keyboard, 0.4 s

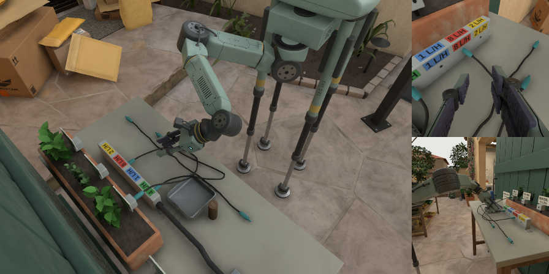R -141 772 573, -80 59 10, 10 -3 99, 34. Base. Camera 1709, 0 78 62, 100 0 0

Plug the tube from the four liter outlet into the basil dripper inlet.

> a8 r2 w22 i5 e16 l3
